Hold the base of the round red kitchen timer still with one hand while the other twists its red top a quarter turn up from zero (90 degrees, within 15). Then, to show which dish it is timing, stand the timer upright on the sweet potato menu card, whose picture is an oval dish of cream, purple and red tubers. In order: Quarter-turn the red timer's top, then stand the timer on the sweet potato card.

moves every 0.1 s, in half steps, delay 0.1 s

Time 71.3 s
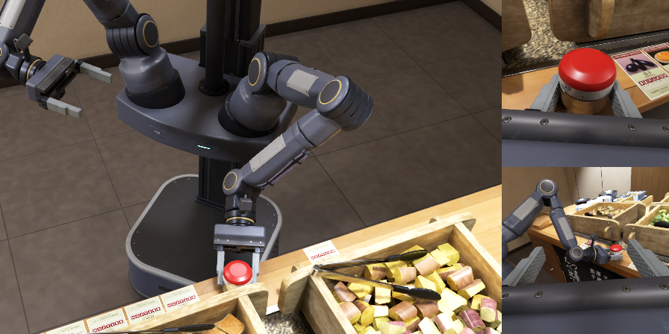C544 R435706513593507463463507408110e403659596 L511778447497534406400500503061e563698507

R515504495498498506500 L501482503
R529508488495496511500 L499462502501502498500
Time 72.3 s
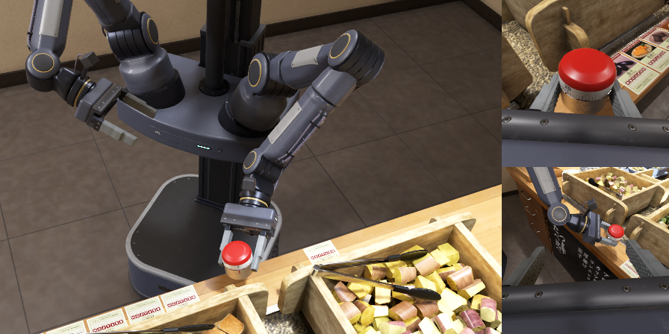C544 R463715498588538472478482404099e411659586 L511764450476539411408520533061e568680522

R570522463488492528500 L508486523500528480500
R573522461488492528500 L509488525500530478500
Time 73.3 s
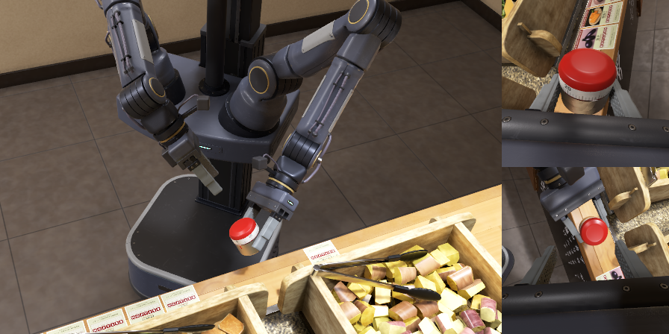C544 R500733477562575475512460409077e440665564 L516761463451556433451546574061e578670543

R532542485494496515500 L507496520501520487500
R518526493 L506496511499512491500
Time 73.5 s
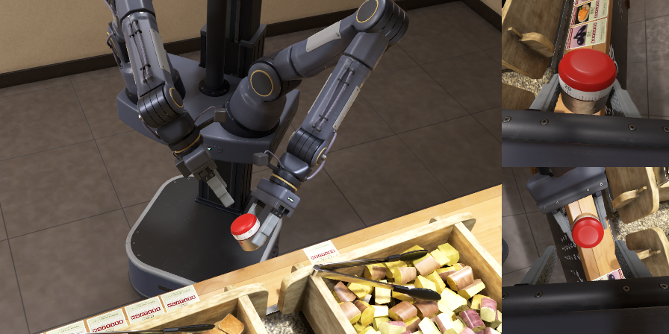C544 R505739474557579475518459411077e448668561 L517760466449559438461549578061e583673546

R507512499
hold
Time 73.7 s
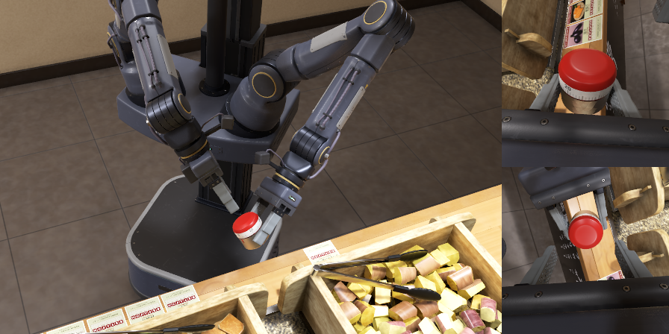C544 R507742474555579474518458411077e450670560 L518760466448560440465550579061e587675548

hold
hold
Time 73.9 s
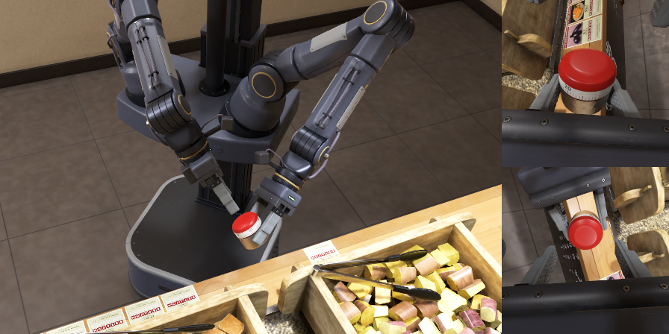C544 R507742474556579474518458411077e450670559 L517760466448560440466550580061e587675548

hold
L498496504
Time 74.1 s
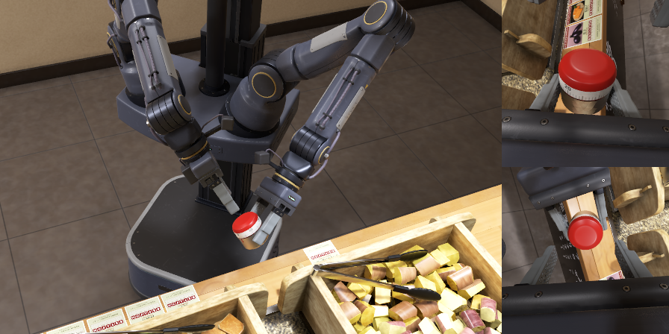C544 R507742474556579474518458411077e450670559 L517760466448560440465550579061e587676548

R498496504
R498496506
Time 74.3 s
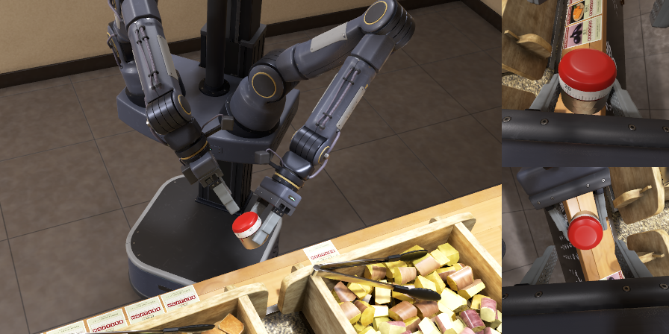C544 R507742474556579474518458411077e450670559 L517760466448560440465550579061e587676548

hold
hold
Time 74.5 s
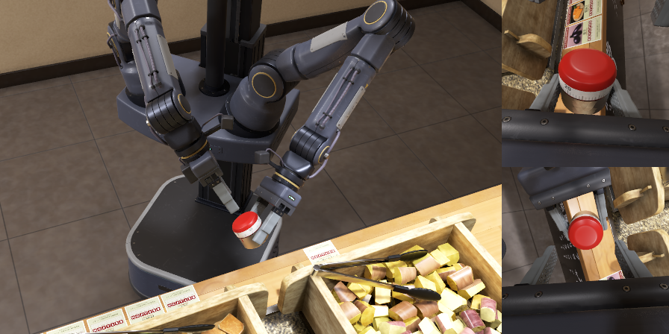C544 R507741474556579474518458411077e450670560 L517760466448560440465550580061e587675549

hold
R510512498
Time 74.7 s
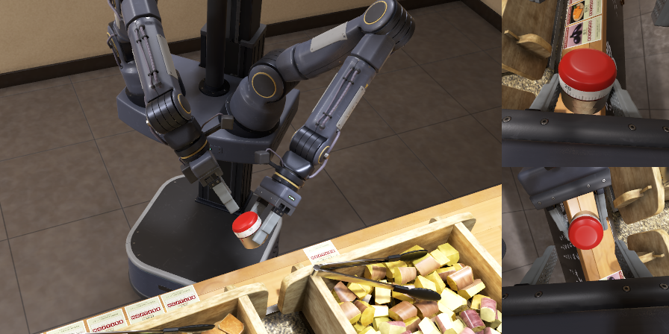C544 R507741474556579474518458411077e450670560 L517760466448560440465550580061e587675548

R523530492
R531542487502498501500
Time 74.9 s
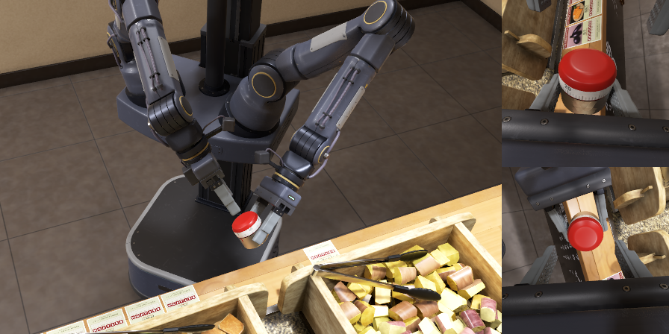C544 R508744473556579474518458411077e451670559 L517760466448560440465550579061e587675548

R531542487
R526536489
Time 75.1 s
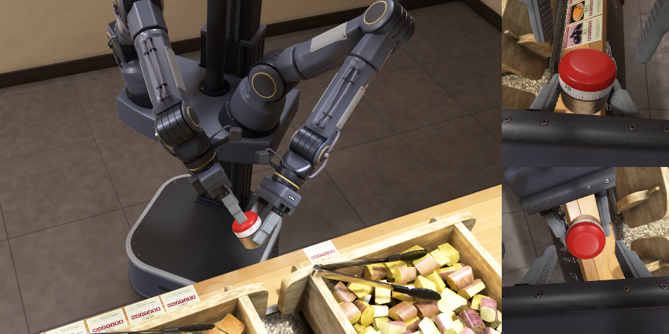C544 R512748471556579475519459411077e453674556 L517760466448560440465550579061e587675548

R518524494
R507510499
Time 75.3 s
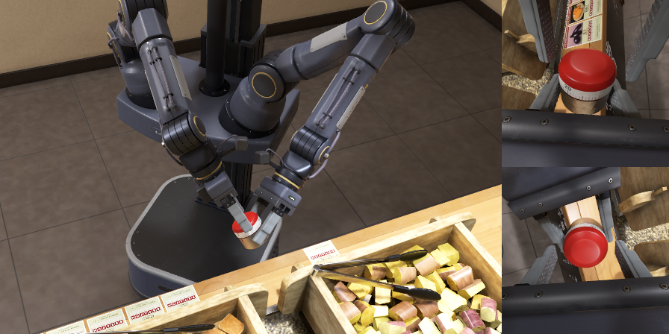C544 R515752470556579475519459411077e456677553 L517760466448560440465550579061e587675548

hold
hold
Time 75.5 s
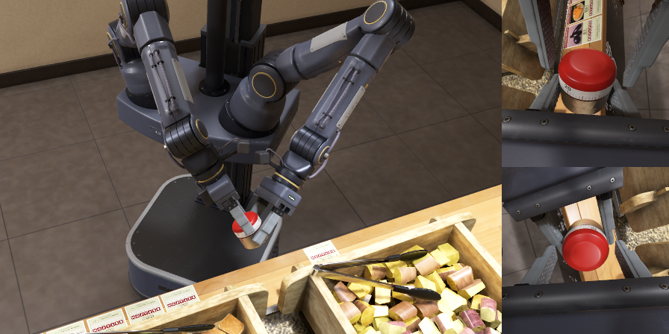C544 R516753470556579475519459411077e456678553 L517760466448560440465550579061e587675549

R498498504498500499468
hold
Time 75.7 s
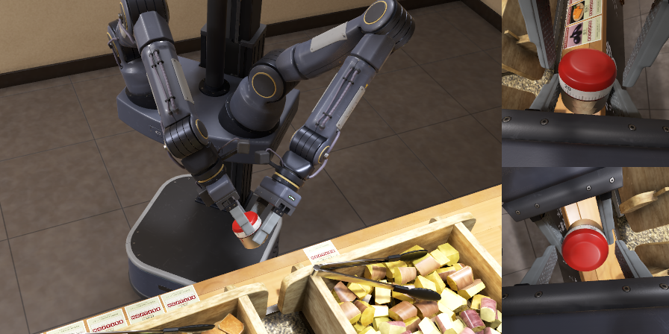C544 R515753470556579475519459411077e456678553 L517760466448560440465550579061e587675549

hold
hold
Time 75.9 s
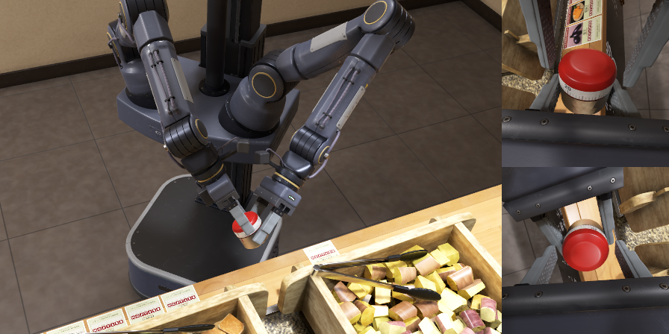C544 R516753470556579475518458411070e456678553 L517760466448560440465550579061e587675549

hold
hold
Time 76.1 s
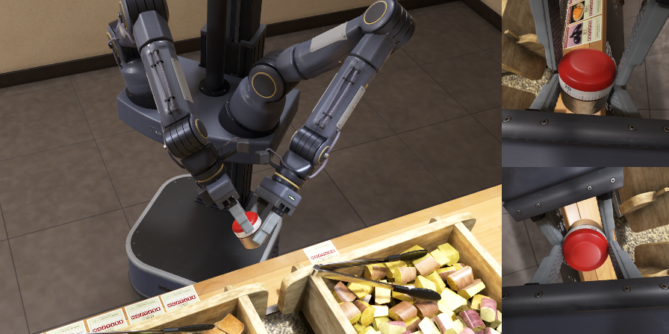C544 R516753470556579475518458411061e456678553 L517760466448560440465550579061e587675549

R499498502503504499500
R499498502516522494500
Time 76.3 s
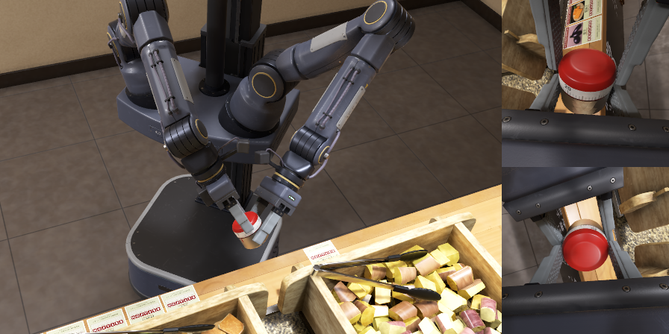C544 R515753470556579475518459411061e456678553 L517760466448560440465550580061e587675549

R499498502530542487500
R499496502543562481500
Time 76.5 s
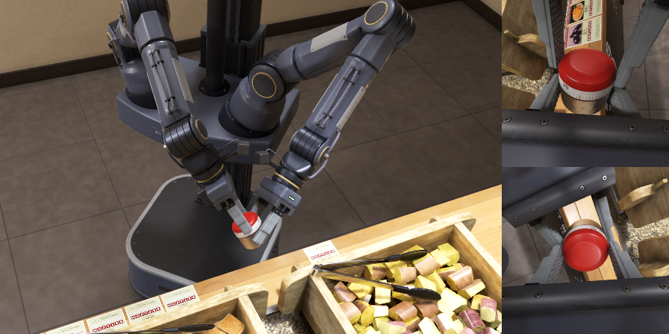C544 R515753470556579475507466406061e457678553 L517760466448560440465550580061e588676548

R498496504551576476500
R500498504557580474500
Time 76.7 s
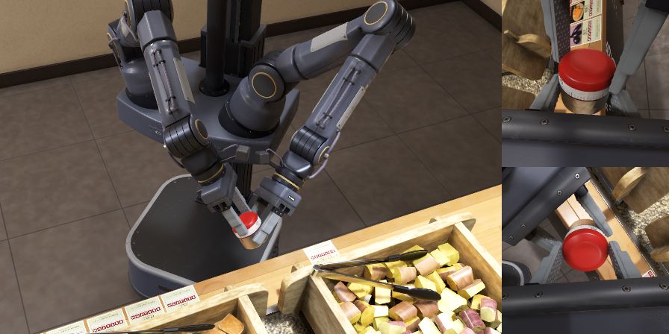C544 R515753470556579475480483403061e459678554 L517760466448560440465550580061e588676548

R501498503557580474500
R499498502556580476500
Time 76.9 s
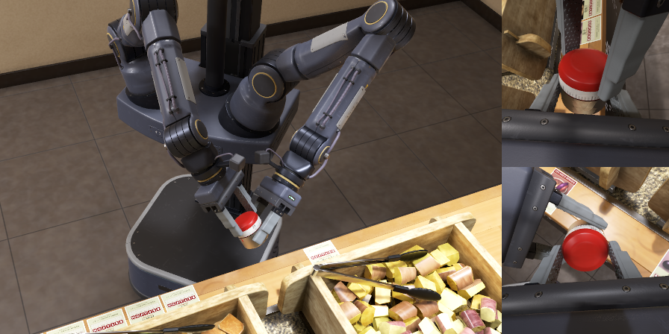C544 R516753470556579475452506413061e461678555 L517760467448561440465550580061e588676549

R498498504553578477500
R500498504546566478500
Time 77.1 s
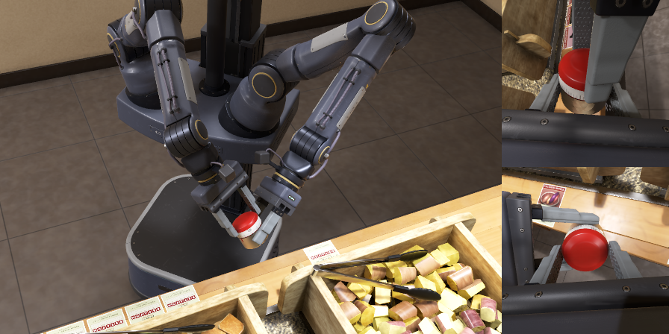C544 R515753470555579475430528434061e463678555 L517760466448560440465550580061e588676549

R501498503533550484500
R499496502519530491500
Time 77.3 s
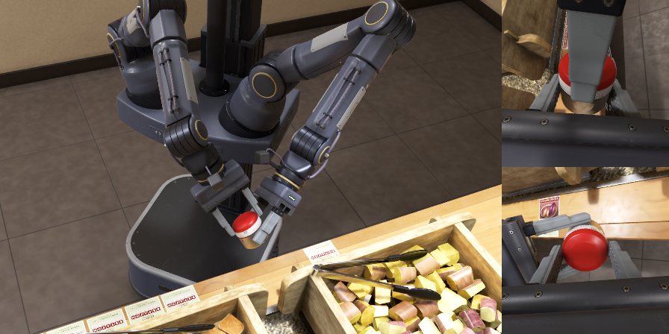C544 R515753470556579475420542456061e465678556 L517760467448560440466550580061e588676549

hold
hold
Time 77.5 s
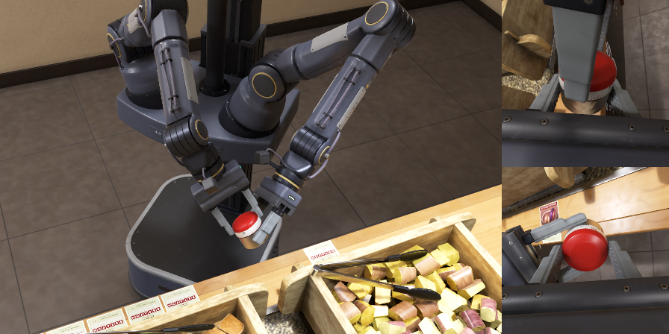C544 R515753470555579474418546466061e466678556 L517760466448560440466550580061e588676549

R501498503500500500510
L499498502
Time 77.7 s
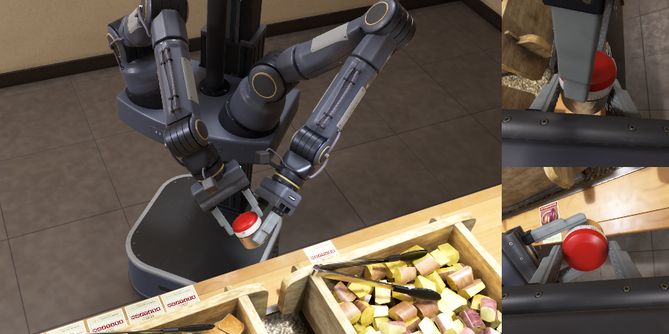C544 R515753470555579475418546466061e466678556 L517760466448560440465550580061e588676549

hold
hold
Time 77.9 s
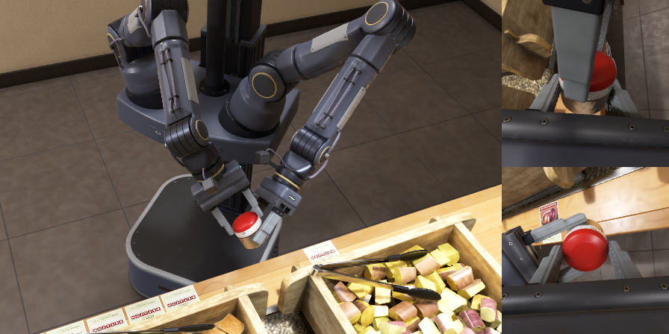C544 R515753470555580475418546466061e466678556 L517760466448560440465550580061e588676549

hold
R497498503
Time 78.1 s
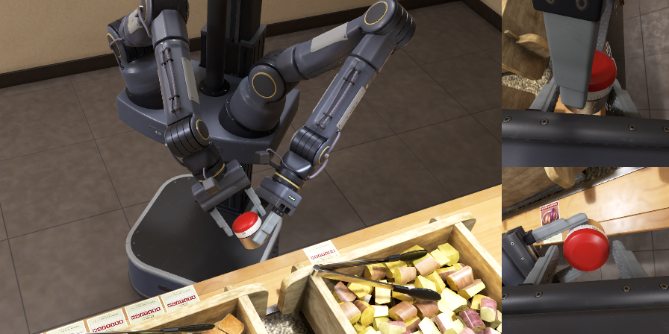C544 R516753470555579475418546466071e466678556 L517760466448560440465550580061e587676548

R494496504
R489486506
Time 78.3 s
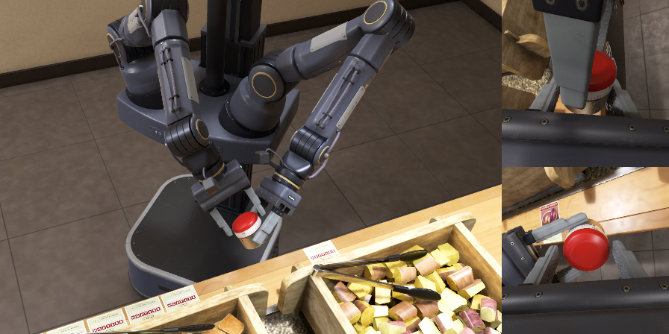C544 R516753470555579475418546466071e466678556 L517760466448560440465550580061e587675548

R480472511
R467456521
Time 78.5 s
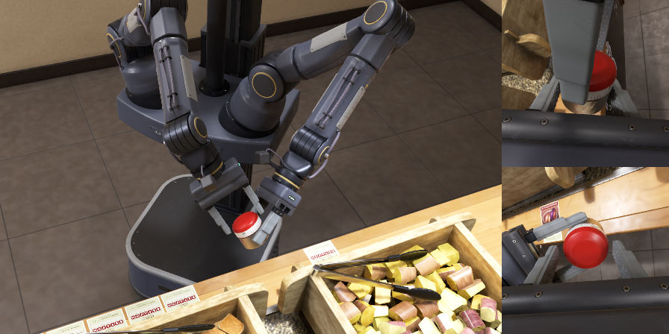C544 R514751470555579475418546466071e466677557 L517760466448560440465550580061e587675548

R460446528 L501498503
R456448538 L509498504498494504500
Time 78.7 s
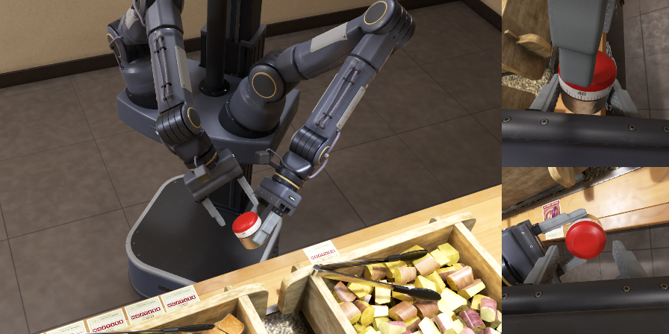C544 R510746473555579474418546466071e464674559 L517760466448560440465550580061e587675548

R455454544 L519498506499488508500e484482506
R459464550 L531498509498480514500e478476510
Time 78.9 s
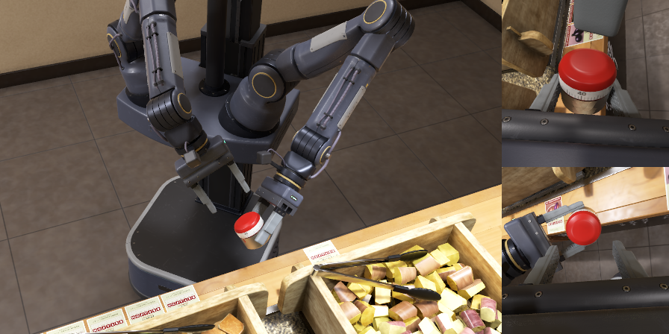C544 R506741477555579474418546466071e460669564 L519760466449559438462549578061e587675549

R463474552 L544500510497472518500e481478514
R474486541 L552500511497468518500e490486513
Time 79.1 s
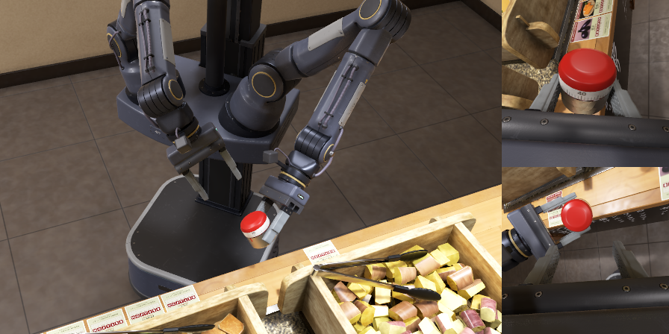C544 R501737482555579474418546466071e457664569 L523761467451555433452547574061e585672550

R486494527 L554502512498468519500e497492512
R494498515 L554504510498466521500e502498512
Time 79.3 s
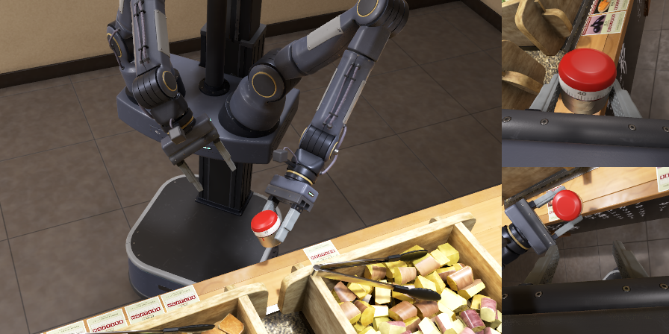C544 R499736486555579474418546466071e455661573 L529761468456552427440544567061e583670552

L552502511496468520500e505502509
R497498503 L552500511496468520500e509504508
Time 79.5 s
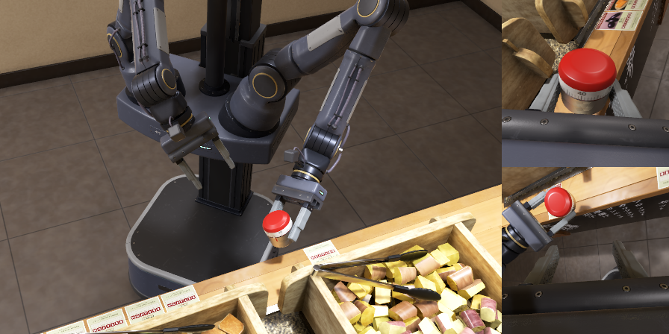C544 R499736487555579474418546466071e454660574 L535762469461547421429539558061e583670553

L554502512498468519500
L554504510498468521500
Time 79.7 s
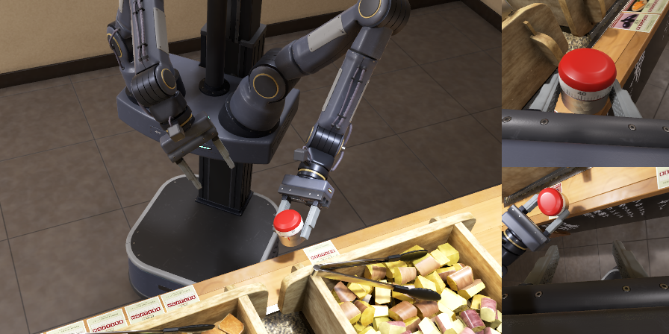C544 R498736487555579474418546466071e454660574 L541762470468544416420534549061e584670554

L555506508496468520500
L553508507498468521500
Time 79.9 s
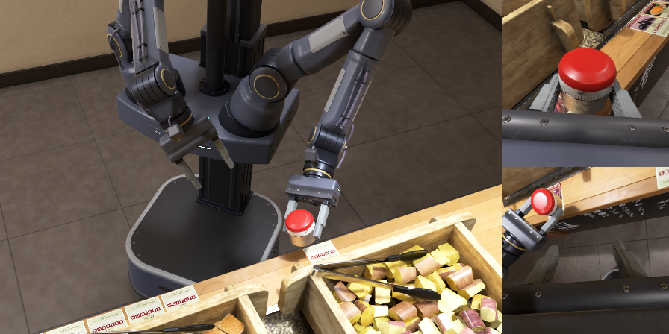C544 R498736487555579475418546466071e454660574 L547763471475541412412528538061e586671555

L552510505498468521500
L548516499497468518500
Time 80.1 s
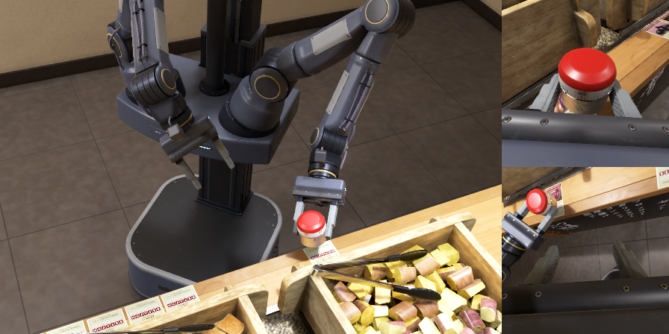C544 R498736487555579475418546466071e454660574 L553764472483539409406521527061e588673555

L547522492497468518500
L534528482496468520500
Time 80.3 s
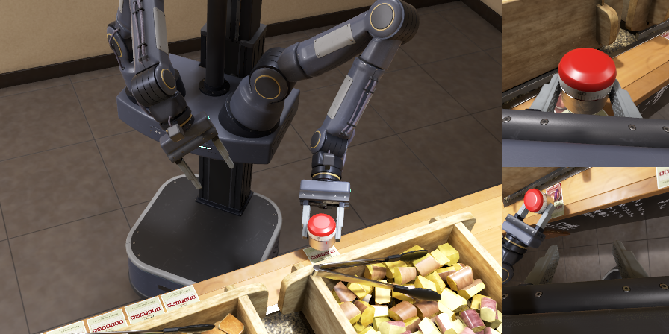C544 R498736487555579475418546466071e454660574 L558766471491537407402514515061e591676554

L523534477498470521500
L513540479498478514500
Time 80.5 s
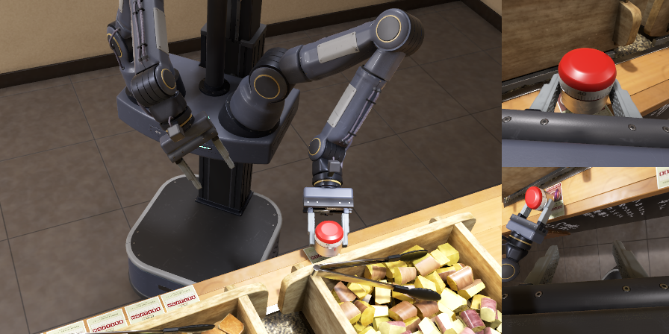C544 R498736487555579475418546466071e454660574 L562770468500535406400506503061e595682551

L508542486499486508500
L504532495
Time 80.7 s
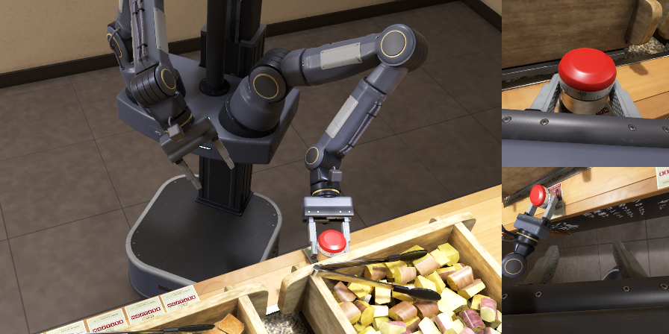C544 R498736487555579475418546466071e454660574 L563775466505535406400501495061e598689547

L500516500500498500500
L497506503
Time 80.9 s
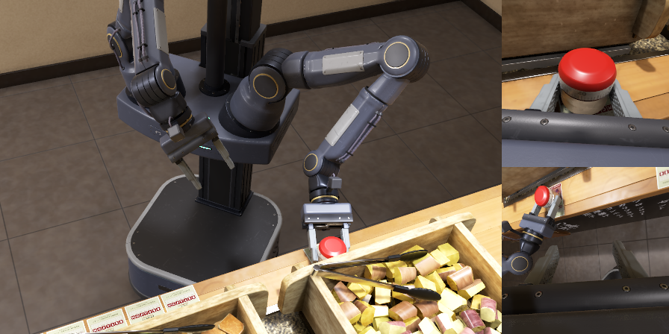C544 R498736487555579475418546466071e454660574 L564778465506535406400500493061e600694544

hold
L498502504
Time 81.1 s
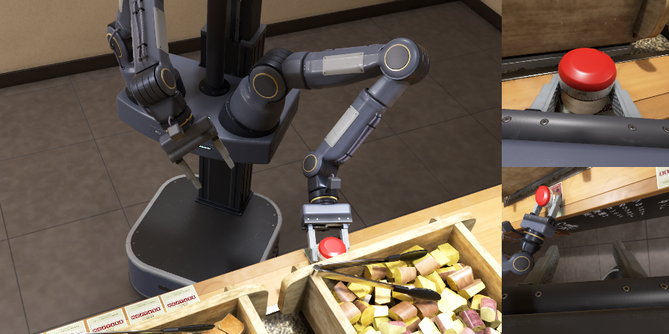C544 R498736487555579474418546466071e454660574 L564778465507534406400500493061e600695544

hold
L499498502500500500500
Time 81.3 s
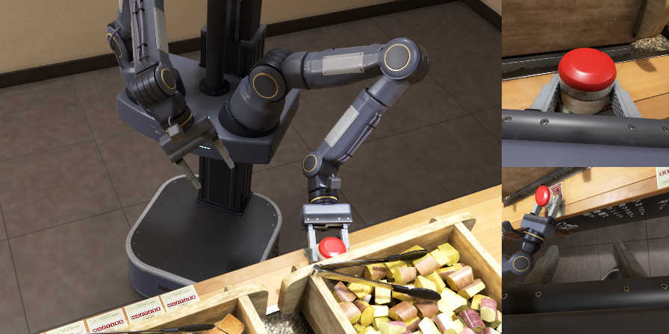C544 R498736487555579475418546466071e454660574 L564778465507534406400500493061e600695544

hold
hold
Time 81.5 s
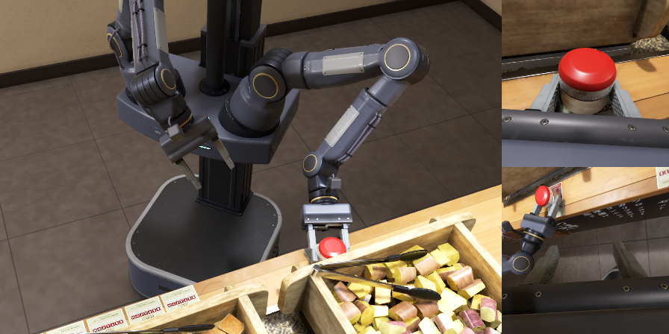C544 R498736487555579475418546466071e454660574 L564778465507534406400500493061e600695544

hold
hold
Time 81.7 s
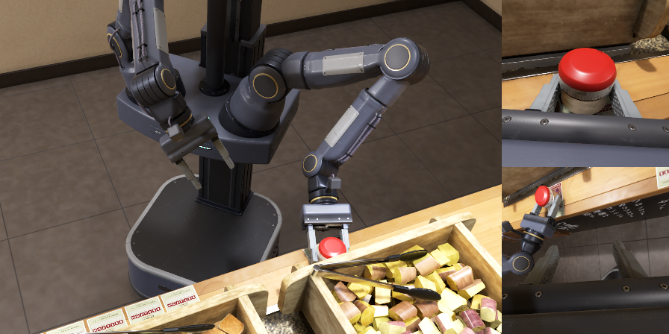C544 R498736487555579475418546466071e454660574 L564778465507534406400500493061e600695544

hold
hold
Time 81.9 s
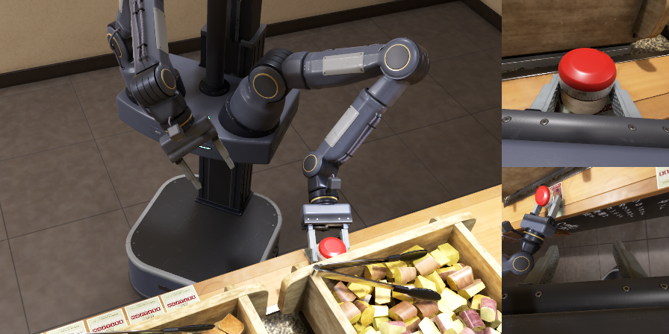C544 R498736487555579475418546466071e454660574 L564778465507534406400500493061e600695544

hold
L499498502500500500523
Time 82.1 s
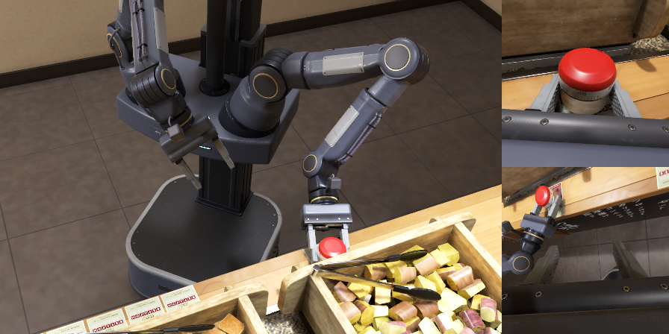C544 R498736487555579475418546466071e454660574 L564778465507534406400500493061e600695544

hold
hold
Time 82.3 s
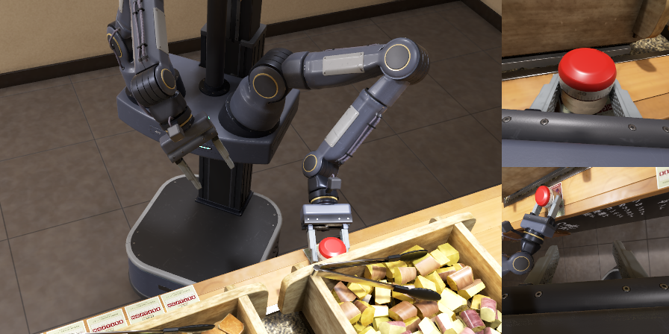C544 R498736487555579475418546466071e454660574 L564778465507534406400500493061e600695544

hold
hold
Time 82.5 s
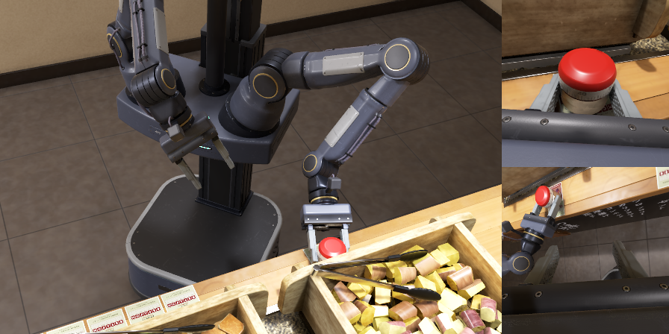C544 R498736487555579475418546466071e454660574 L564778465507534406400500493064e600695544

hold
hold
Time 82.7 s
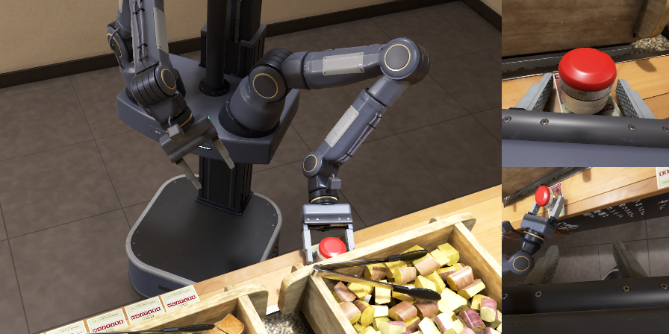C544 R498736487555579475418546466071e454660574 L564778465507534406400500493084e600695544

L497494516
L496488535501500498500
